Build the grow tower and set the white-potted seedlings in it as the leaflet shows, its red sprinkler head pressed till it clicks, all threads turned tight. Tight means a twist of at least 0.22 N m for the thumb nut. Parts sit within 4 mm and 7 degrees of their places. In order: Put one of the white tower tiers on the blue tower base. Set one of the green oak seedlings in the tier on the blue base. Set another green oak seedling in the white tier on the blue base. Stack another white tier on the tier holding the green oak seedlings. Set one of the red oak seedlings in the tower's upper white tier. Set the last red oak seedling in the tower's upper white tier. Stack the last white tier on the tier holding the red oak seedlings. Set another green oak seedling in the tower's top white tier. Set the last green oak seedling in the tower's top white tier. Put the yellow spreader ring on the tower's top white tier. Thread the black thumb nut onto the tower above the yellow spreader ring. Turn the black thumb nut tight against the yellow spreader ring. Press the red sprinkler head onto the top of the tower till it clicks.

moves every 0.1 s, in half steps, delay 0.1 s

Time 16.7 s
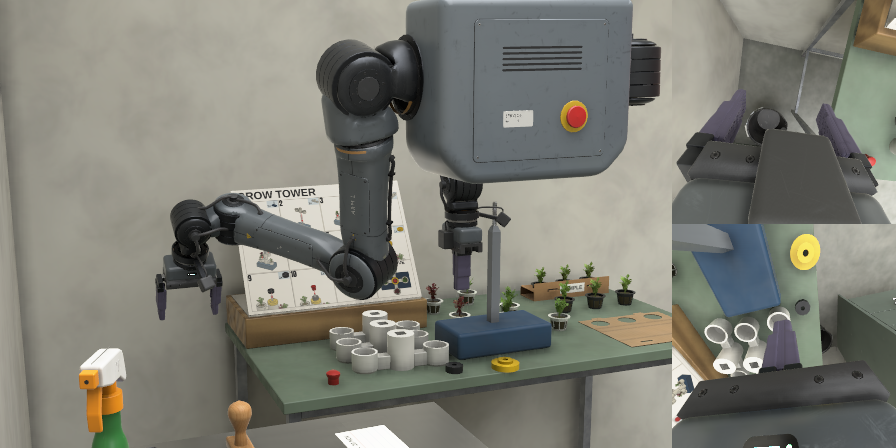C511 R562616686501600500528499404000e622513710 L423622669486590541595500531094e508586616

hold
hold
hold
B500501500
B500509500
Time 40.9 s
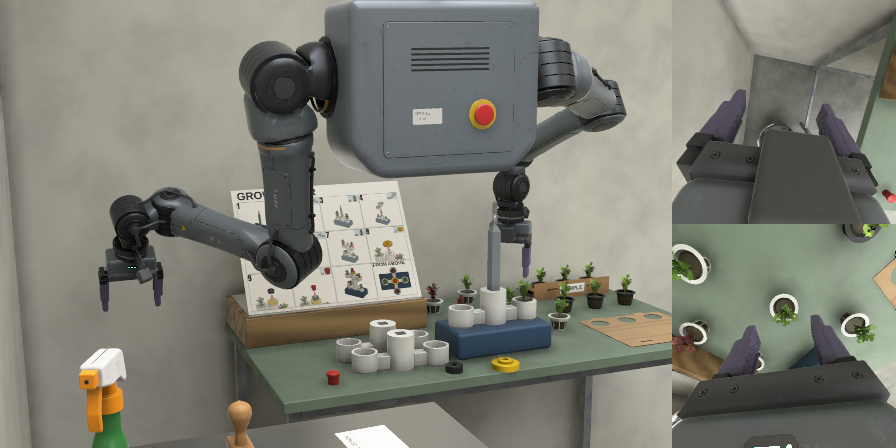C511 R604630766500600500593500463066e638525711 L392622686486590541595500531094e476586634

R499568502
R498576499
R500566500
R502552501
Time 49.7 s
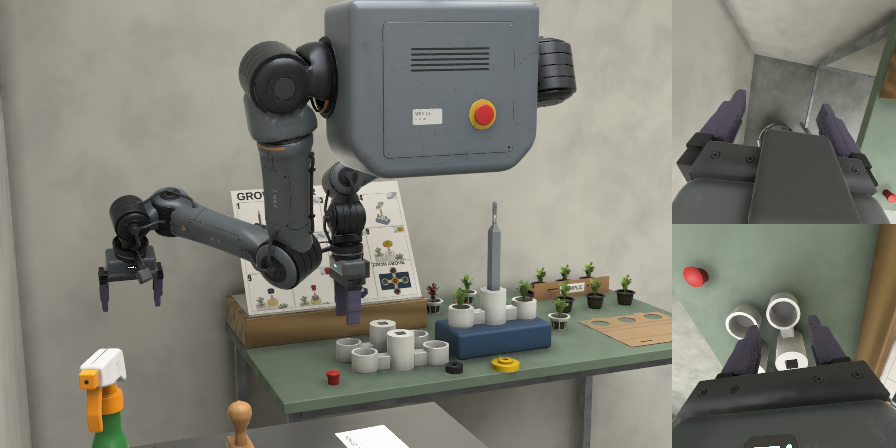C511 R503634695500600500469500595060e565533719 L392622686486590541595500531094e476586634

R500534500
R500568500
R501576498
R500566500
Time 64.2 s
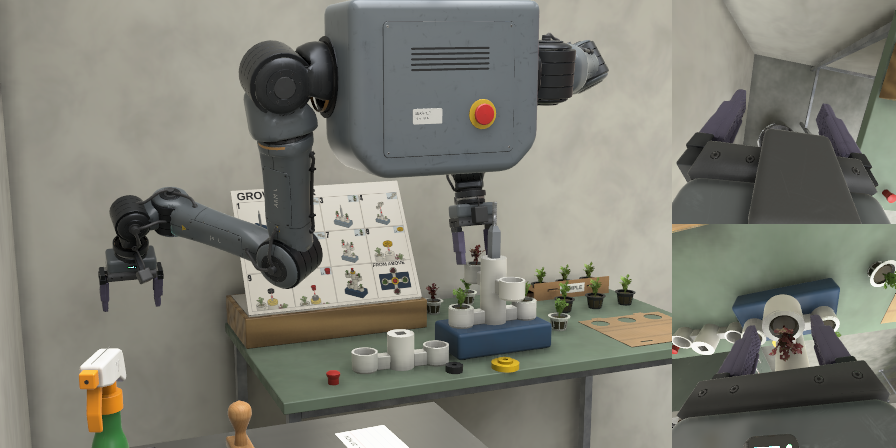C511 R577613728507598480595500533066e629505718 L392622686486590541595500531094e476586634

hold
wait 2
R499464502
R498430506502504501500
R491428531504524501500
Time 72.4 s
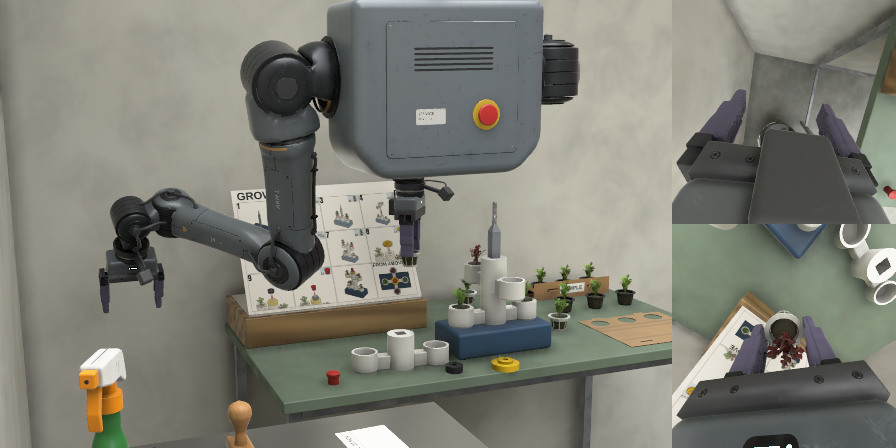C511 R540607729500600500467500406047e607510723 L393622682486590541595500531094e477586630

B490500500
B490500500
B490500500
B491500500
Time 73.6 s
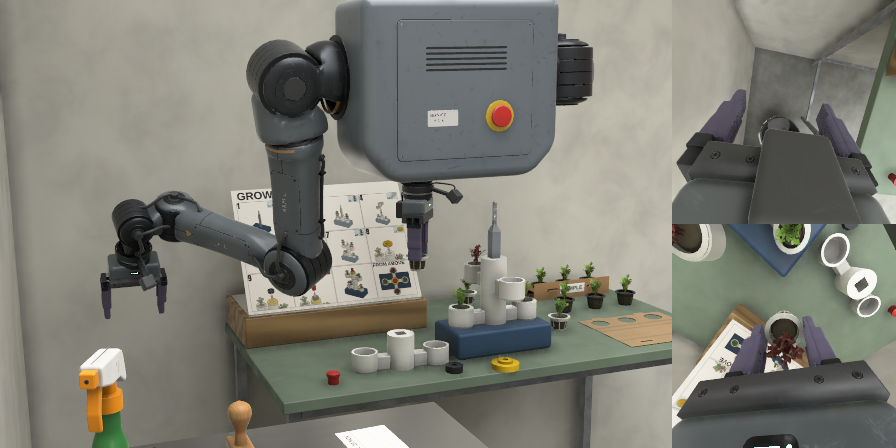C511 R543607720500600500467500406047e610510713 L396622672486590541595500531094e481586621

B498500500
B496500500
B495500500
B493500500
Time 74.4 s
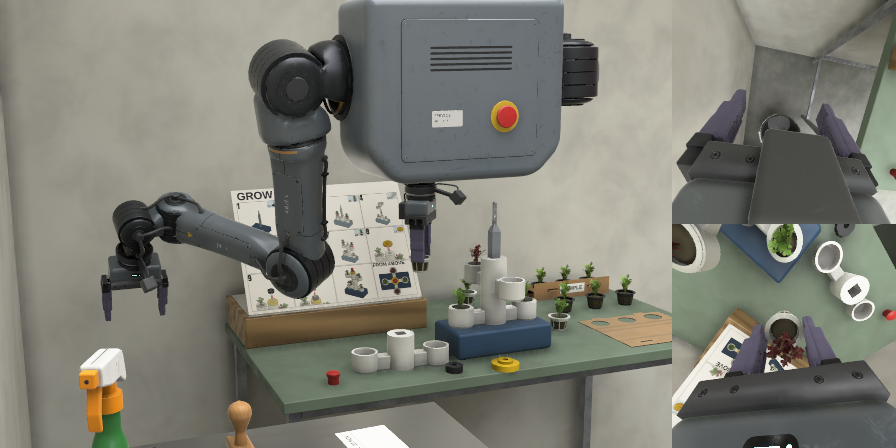C511 R545607715500600500467500406047e612510708 L397622668486590541595500531094e482586616

B490500500
B490500500
B490500500
B490500500
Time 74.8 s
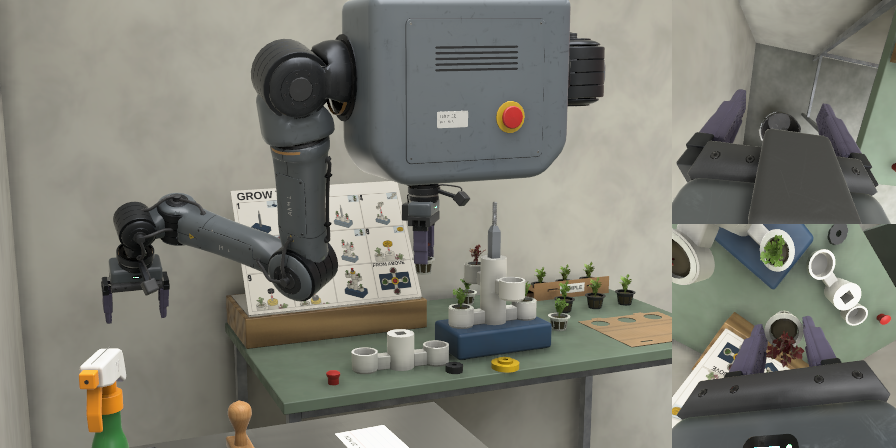C511 R546607712500600500467500406047e613510705 L398622664486590541595500531094e483586613

B491500500
B492500500
B493500500
B494500500
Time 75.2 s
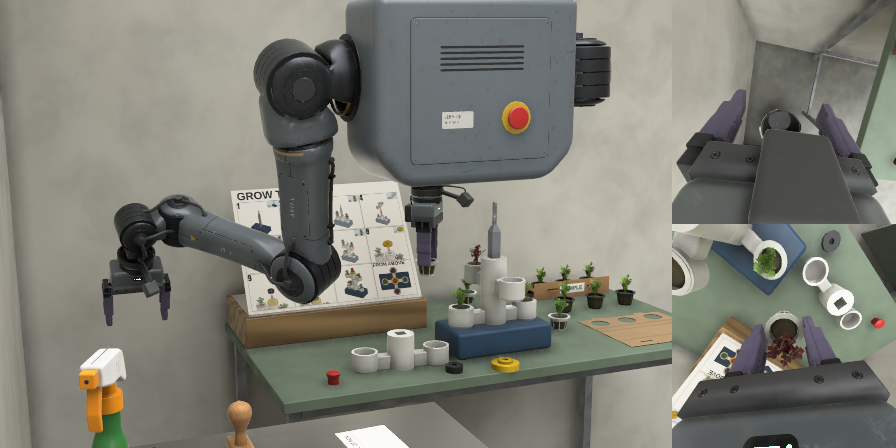C511 R547607708500600500467500406047e614510701 L400622660486590541595500531094e485586609

B495500500
B496500500
hold
hold
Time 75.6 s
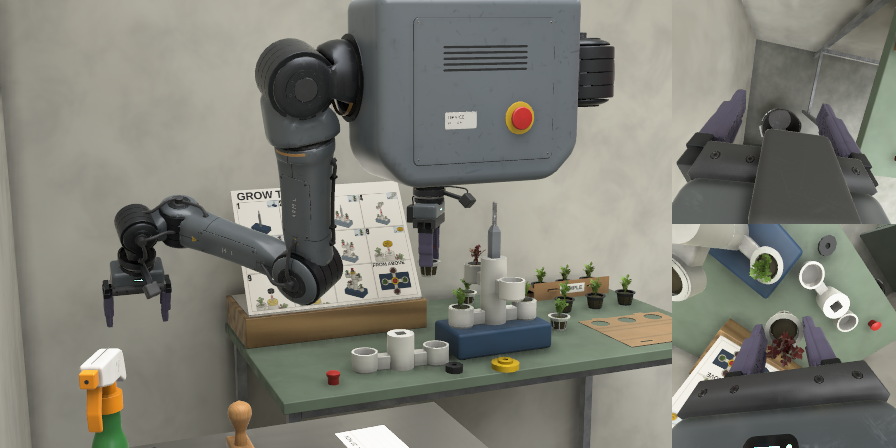C511 R548607705500600500467500406047e615510699 L400622658486590541595500531094e485586607

B498500500
B495500500
B493500500
B492501500
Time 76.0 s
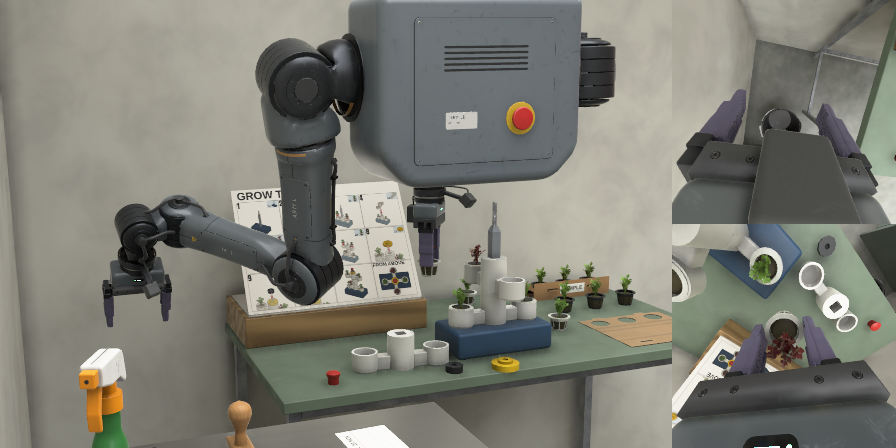C511 R548607705500600500467500406047e615510698 L401621658486590541595500531094e486586606

B491501500
B491500500
B492499500
B494500500
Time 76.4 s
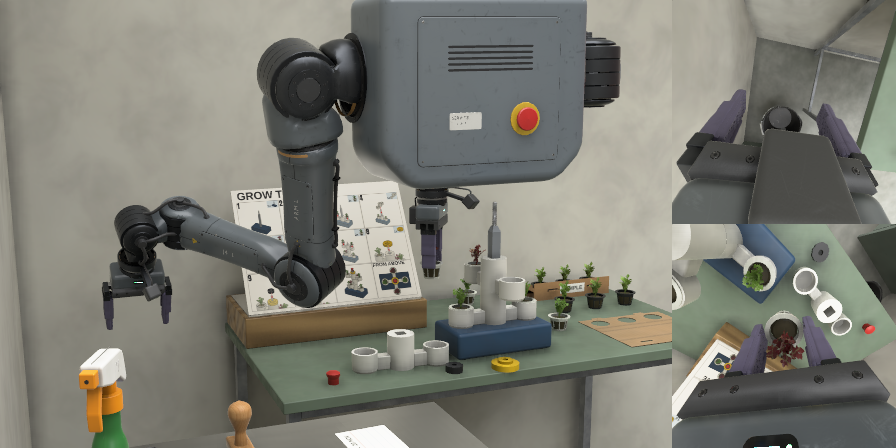C511 R549607700500600500467500406047e616510693 L402622653486590541595500531094e487586601

B496500500
hold
hold
hold
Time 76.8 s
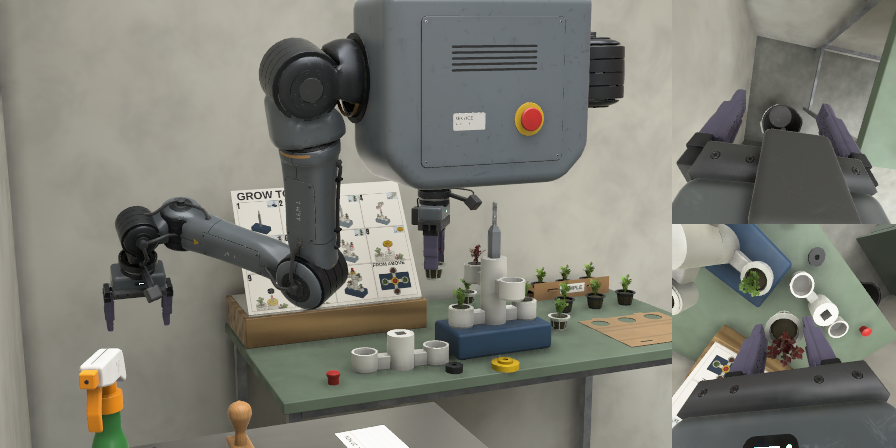C511 R550607699500600500467500406047e617510692 L402622652486590541595500531094e487586600

hold
hold
hold
R507498498500502500500
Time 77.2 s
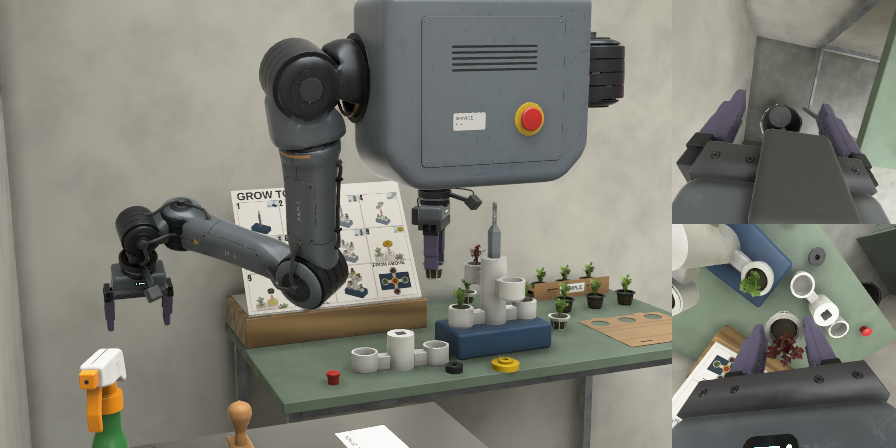C511 R550607699500600500467500406047e617510692 L402622652486590541595500531094e487586600

R539490489500516500500
R574480476500532500500e571472486
R599476461500546500500e596464472
R607476450500552500500
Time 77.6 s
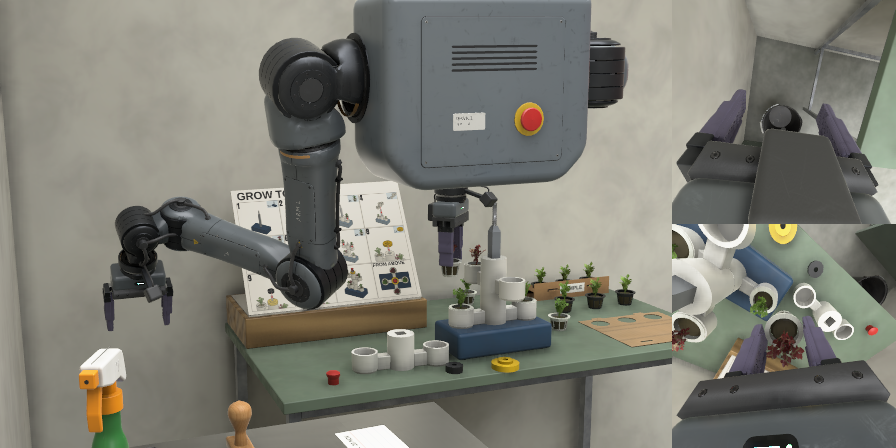C511 R561604695500600500452500413047e625508691 L402622652487590541595500531094e487586600

R611482458500546500500
R607490478498536499500
R588504505498526499500
R559514526500516500500
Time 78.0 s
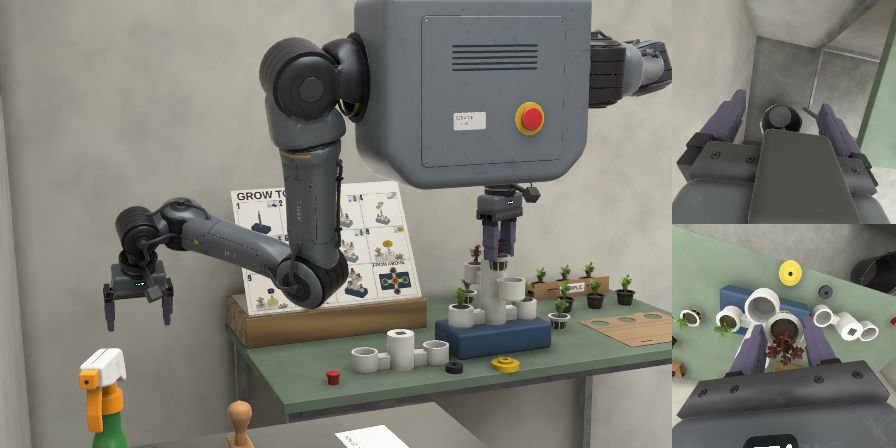C511 R584601688500600500426500433047e649506680 L403622652487590541595500531094e487586600

R529512523500508500500
hold
hold
hold
R500522500
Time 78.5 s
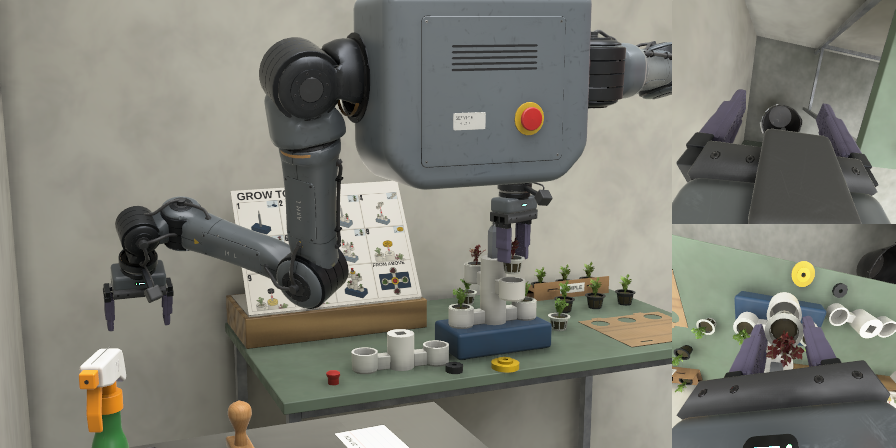C511 R590603692500600500423500437047e656507675 L402622652486590541595500531094e487586600

R501542498
R499544498e489514507
R500532500e489504507
R501520502e495508503
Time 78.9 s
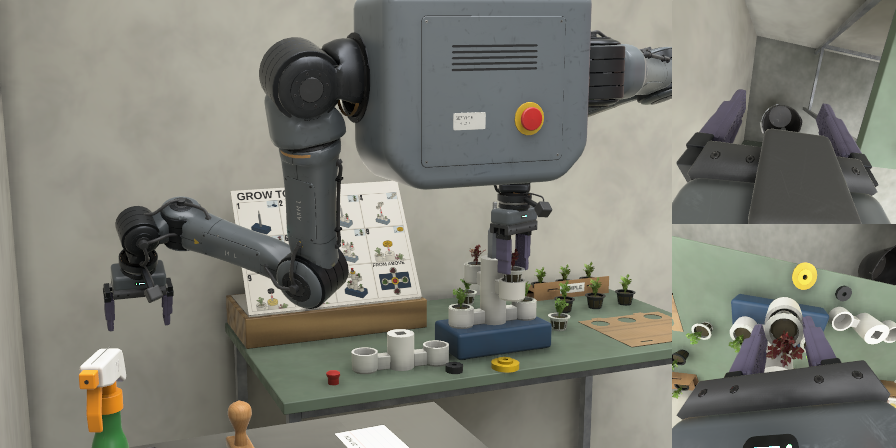C511 R590610692500600500423500437047e654509676 L402622652486590541595500531094e487585600

R500512500500500500519e498508501
R501506498
R499502502
hold
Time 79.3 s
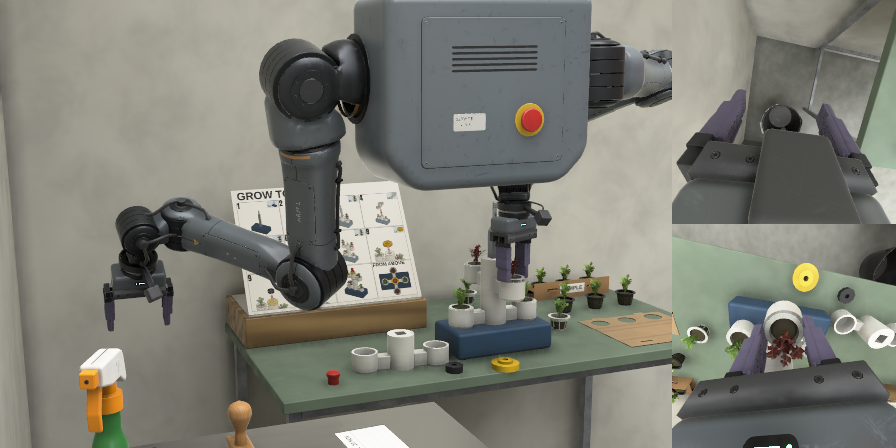C511 R590613692500600500423500437047e653510677 L402622652486590541595500531094e487586600

hold
hold
hold
hold
R500460500
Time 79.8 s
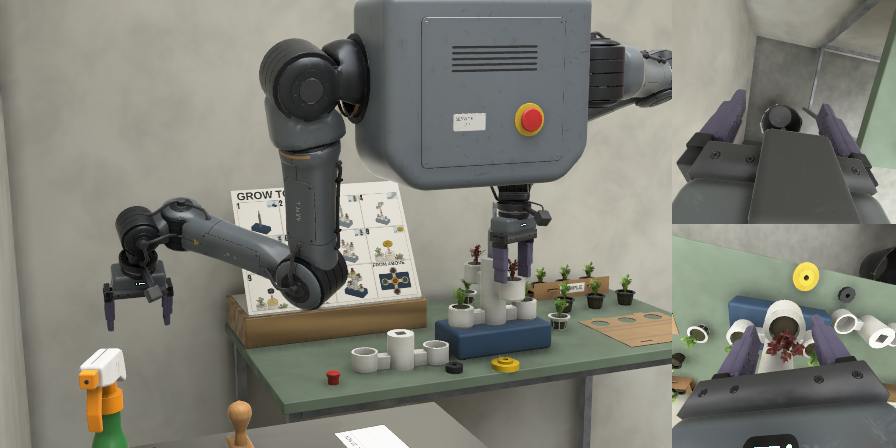C511 R590613692500600500423500437066e653510677 L402622652486590541595500531094e487586600

R497420497500496500500
R490406491500480500500e506458493
R481412480500460500500e496446501
R471434471500444500500e483446509
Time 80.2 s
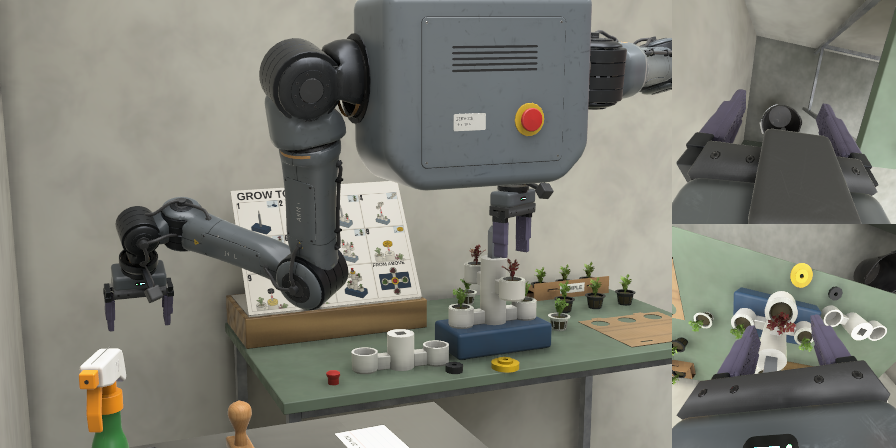C511 R588597690500600500430500429066e655505675 L403622652486590541595500531094e487586600

R469458466501434498500e470452516
R467478463499430498500e469464520
R465488464498430499500e467480519
R464496466498430499500e462488522
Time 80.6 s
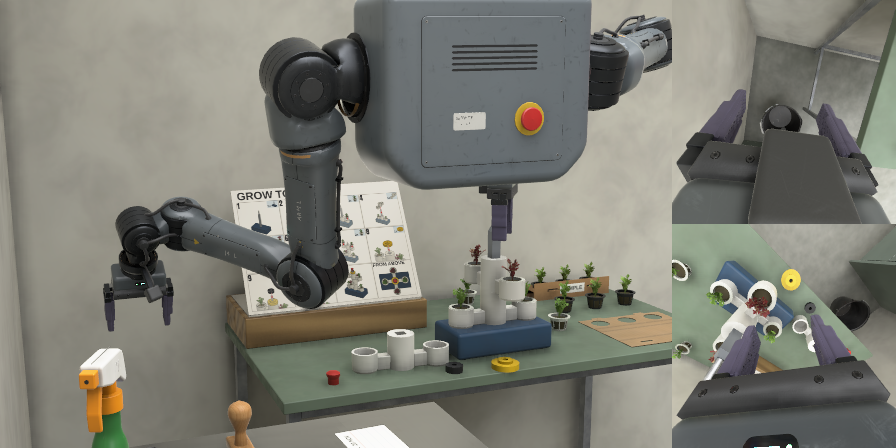C511 R581589683501600500473500404066e650494678 L402622652486590541595500531094e487586600

R464502468500430500500e458492523
R459508471499430502500e453496524
R457512475499430502494
R454516478500430500500
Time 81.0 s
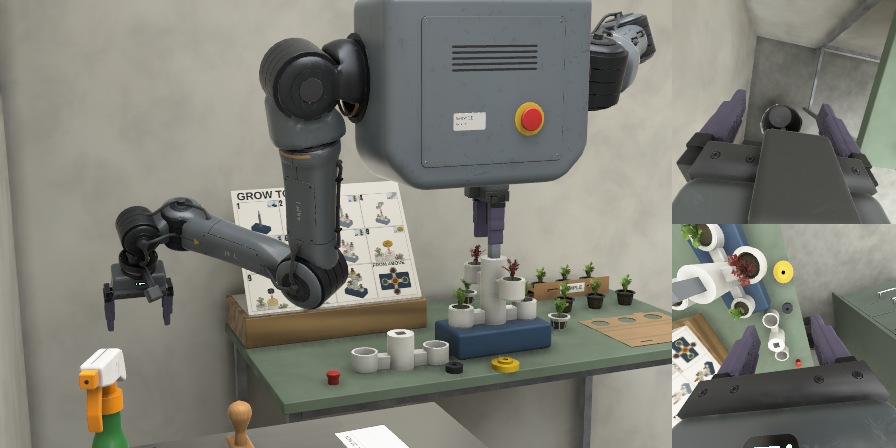C511 R572590676500600500533500406066e638493684 L403622652486590541595500531094e487586600

R451520481500432500500
R448526486500430500500e432506526
R445532490500430500500e426508524
R441536495500430500500e425514521
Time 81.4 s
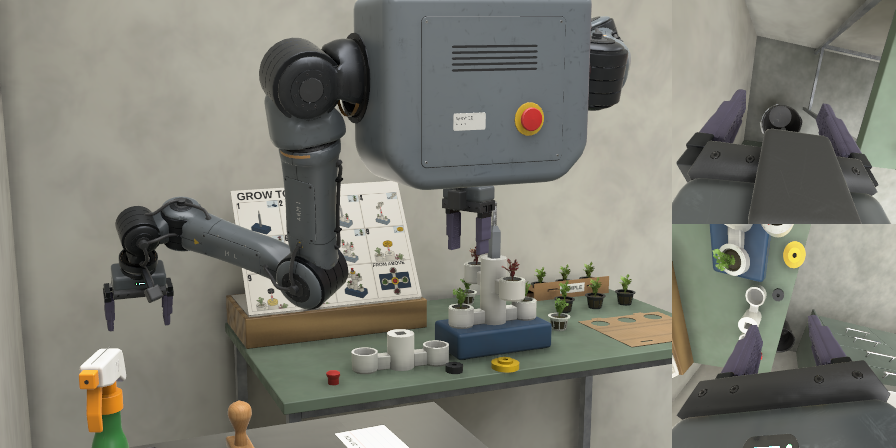C511 R562595673500600500572500431060e627494689 L403622652486590541595500531094e487586600

R438540498499430502500e428520516
R437544502499430502500e430522512
R439546503500430500500e426524509 Le500502500
R443544504500430500500e427518505
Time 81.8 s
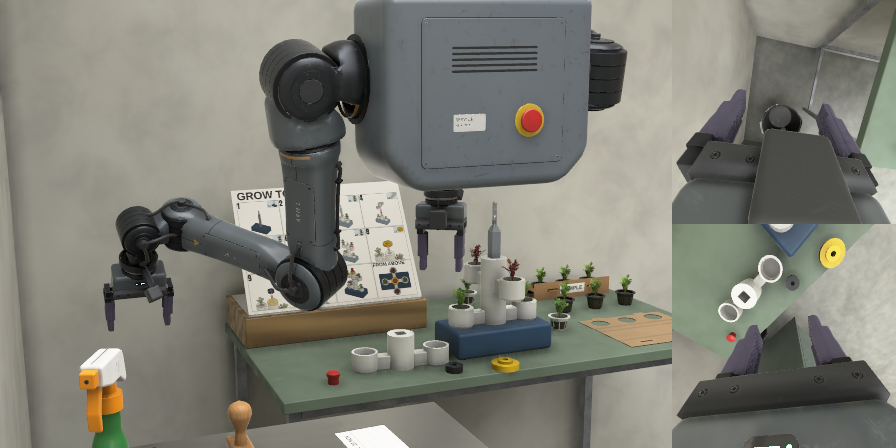C511 R547605672501600500599499484060e606499693 L402622652486590541595500531094e487586600

R446542507500430500500 Le501496502
R448540507499430502500
R451538504499430502500
R454536507502430501500
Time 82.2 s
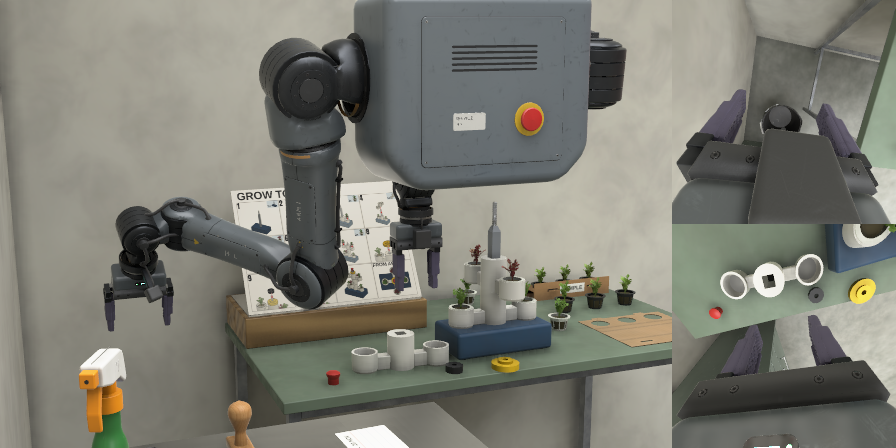C511 R535614674500600499593500537060e592503693 L402622652486590541595500531094e487586600

R456538508502430501500
R457536506500430500500e443508489
R458534506499430502500e449506489
R460532509499430502500e461526490
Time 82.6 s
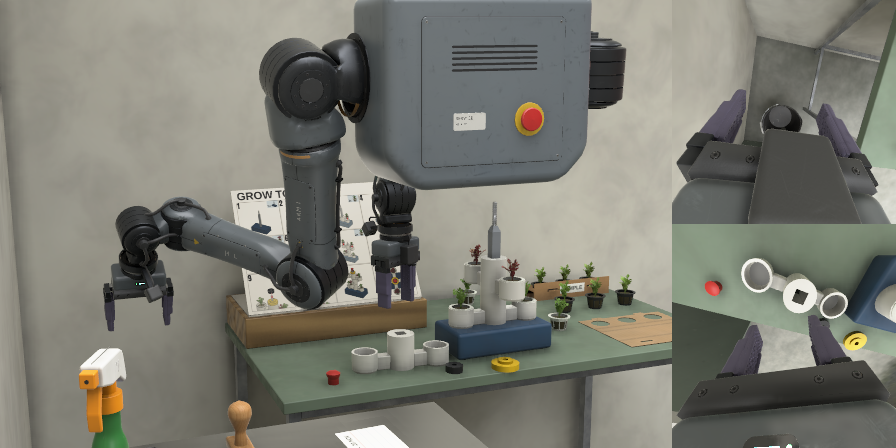C511 R526621675501600500566500575060e583505691 L402622652486590541595500531094e487586600

R462534508500428500500e464534489
R463534506500428500500e466536488
R463532506500430500500e472538488
R466528509500436500500e479534487
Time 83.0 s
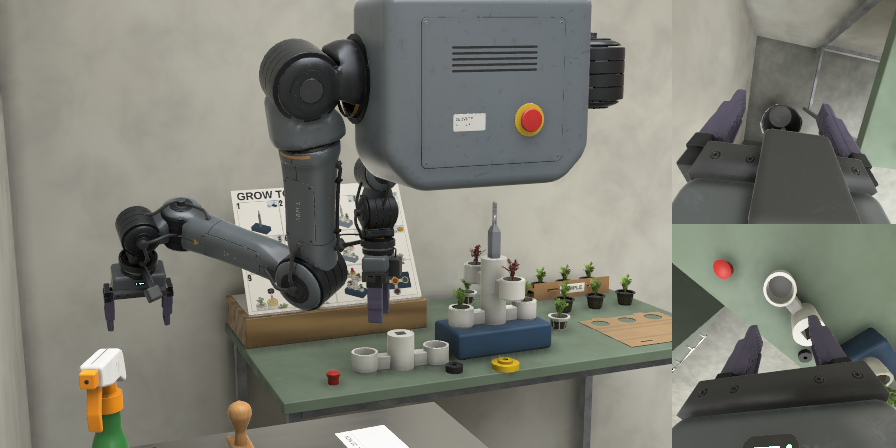C511 R518629676501600500518500598060e574511689 L402621652486590541595500531094e487586600

R471526506499444502500 Le502500501
R478518504499456502500e482514490
R485512502502470501500e492518493 Le497504497
R493506504502484501500
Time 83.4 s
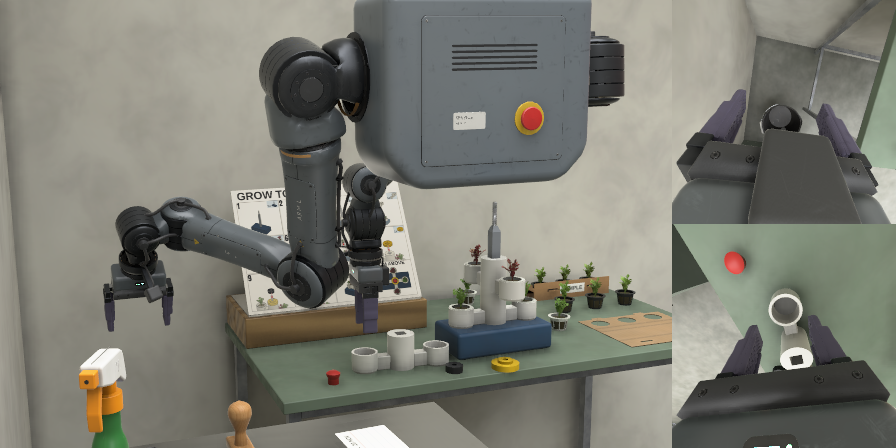C511 R512634678500600499480501598060e569517686 L402622652486590541595500531094e488585601

R498502501500496500500
hold
R500500500
R500506500
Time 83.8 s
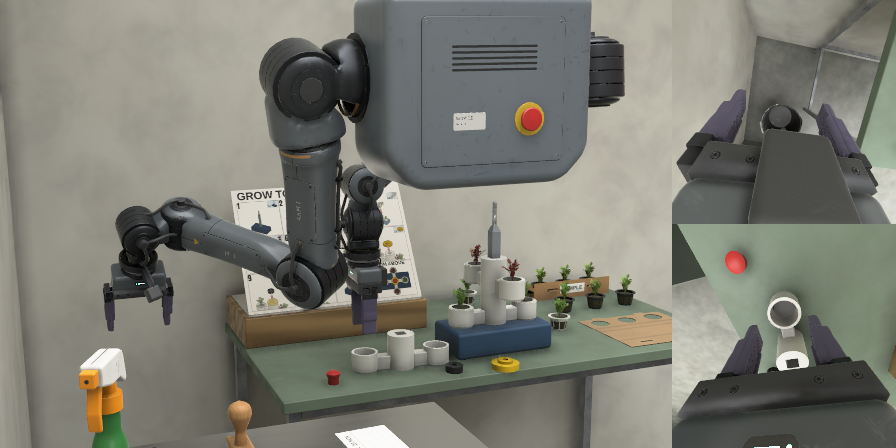C511 R511634678500600500476500597060e569518686 L402622652486590541595500531094e487586600

R500536500e500532494
R500564500e498560487
R501574498e495564482
R500566500e499562481
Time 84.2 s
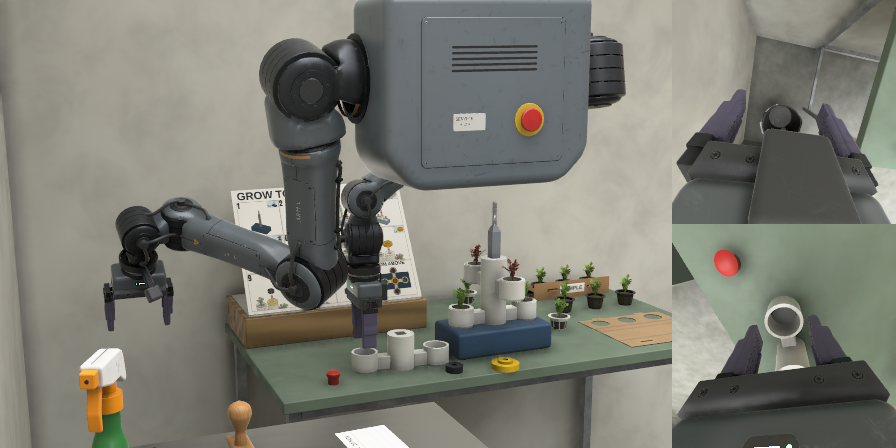C511 R512644678500600500476500597060e568525684 L403622652486590541595500531094e487586600

R499552502e503554482
R502536501
R500520500
hold
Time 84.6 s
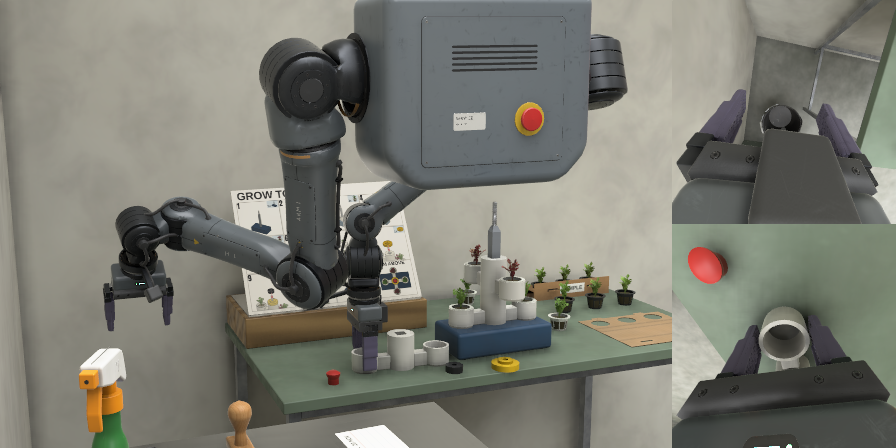C511 R512654678500600500476500597060e568536680 L403622652486590541595500531094e487586600

hold
R502498501500500500460
R502500501500500500460
R500500500500500500460
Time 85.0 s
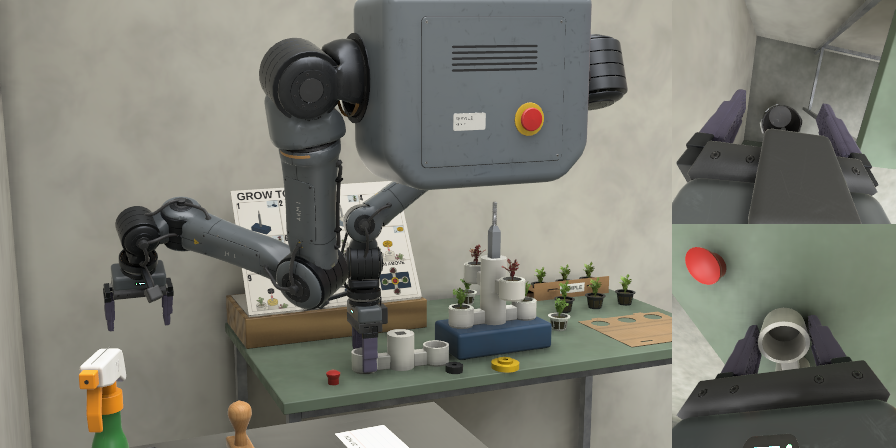C511 R512654678500600500476500597060e568537680 L403622652486590541595500531094e487586600

hold
R500500500500500500460
R500500500500500500490
R500500500500500500490
R500500500500500500490
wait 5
R500462500
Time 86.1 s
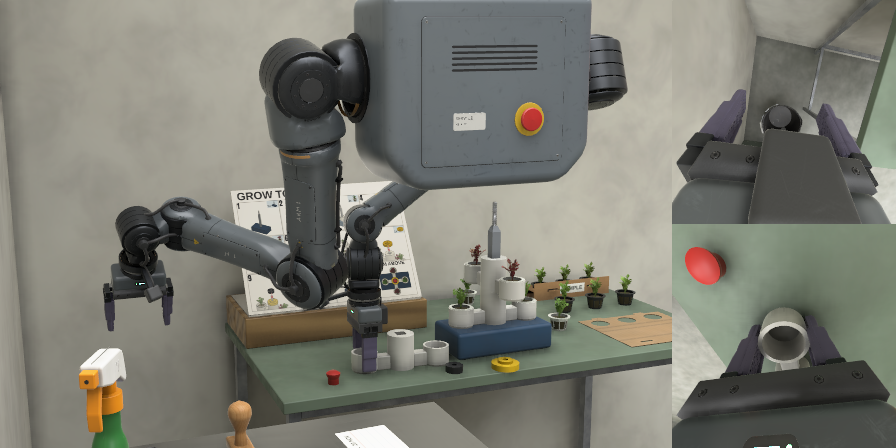C511 R512654678500600500476500597053e568537680 L402622652486590541595500531094e487586600

R502422501
R505396504
R512386502
R521382500
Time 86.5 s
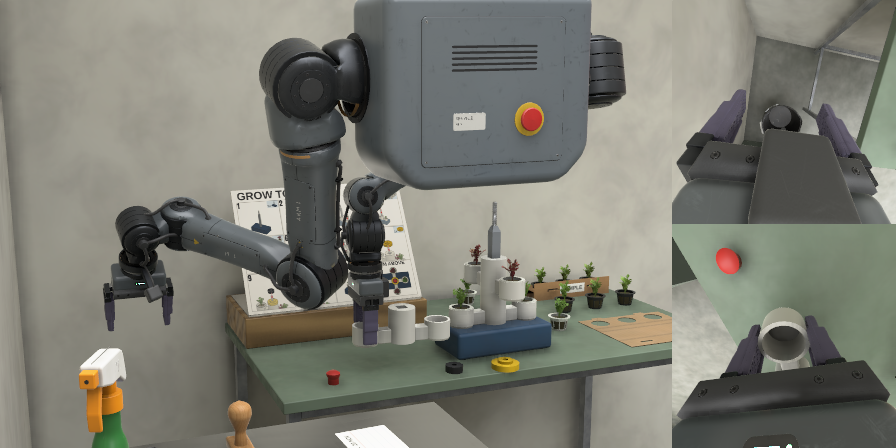C511 R512637678500600500476500597053e572527685 L402622652486590541595500531094e487586600

R529384500
R541388502
R552394501
R559398505
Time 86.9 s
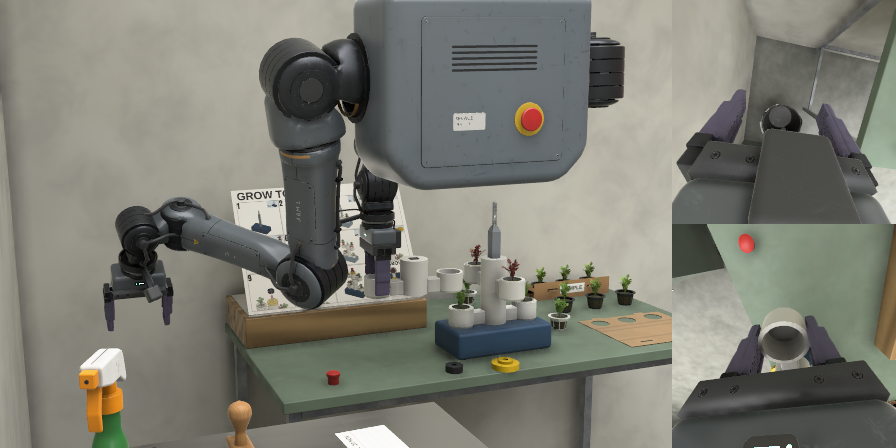C511 R520612678500600500476500597053e582511691 L402622652486590541595500531094e487586600

R564400509e569418506
R569404514499498498500e571408498
R571406521499496498500e578420492
R572408526498494499500e581416480
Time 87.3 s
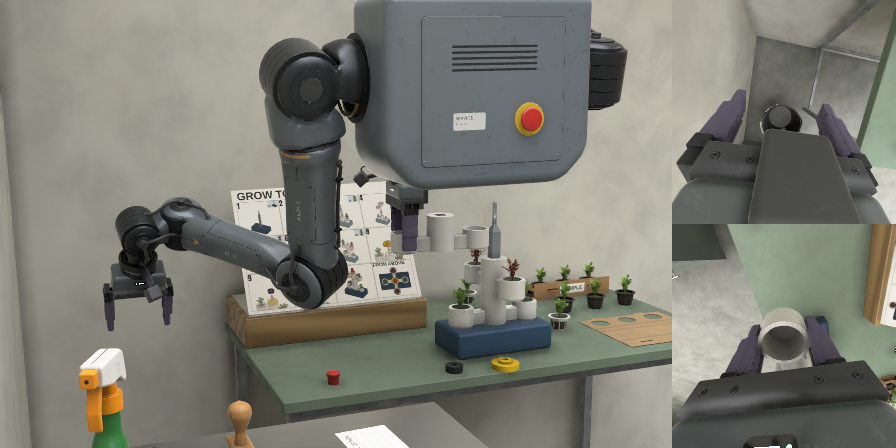C511 R534590681500600500475500597053e598494693 L402622652486590541595500531094e487586600

R572410530500494500500e581418472
R575416537501494498500e586436469
R577426548499492498500e582446464
R575452562e571456465
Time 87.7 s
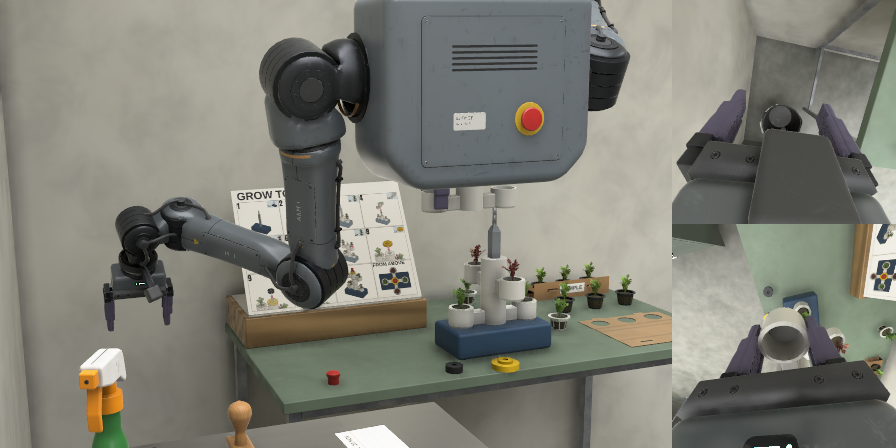C511 R553569690500600500469500595053e622475685 L402622652486590541595500531094e487586600

R569478571500496500500e556480475
R552504564
R535518550
R517514528
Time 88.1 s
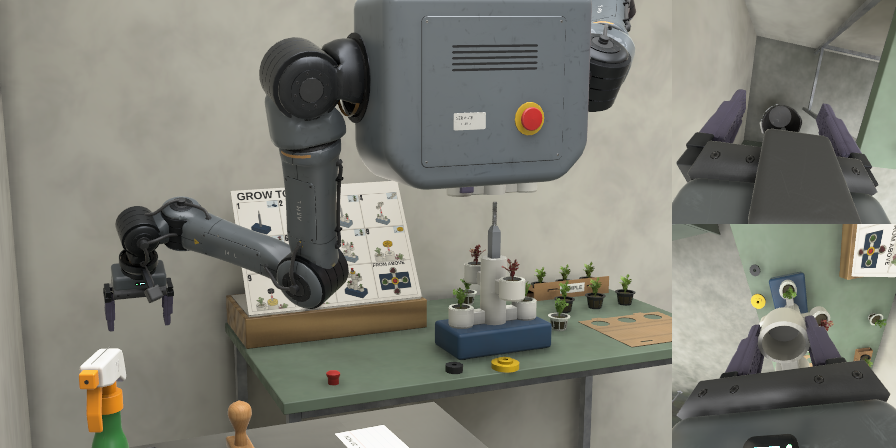C511 R564568702499600499468500595053e630473682 L403622652486590541595500531094e487586600

hold
hold
hold
R500534500501498498500
R501566498
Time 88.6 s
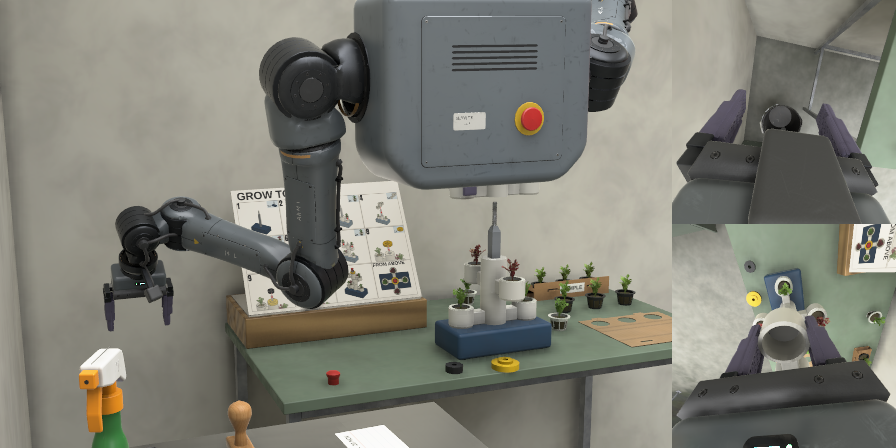C511 R565570704500600500467500595053e630476683 L403622652486590541595500531094e487586600

R501570498
R500558500
R500546500
R500534500
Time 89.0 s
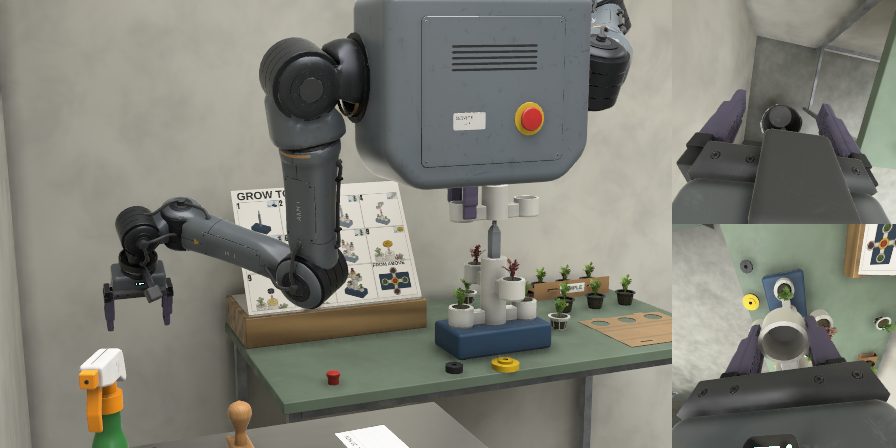C511 R565583704500600500467500594053e629482686 L402622652486590541595500531094e487586600

R500526500
R500528500
R500540500e489516507
R500550500
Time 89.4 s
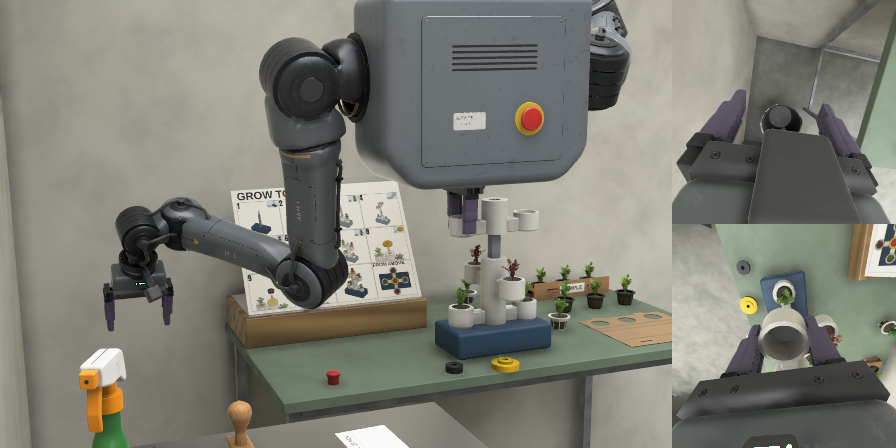C511 R565592704500600500467500594053e627487688 L403622652486590541595500531094e487586600

R500548500e497538510
R500540500e500542508
R500528500
R500520500500500500513
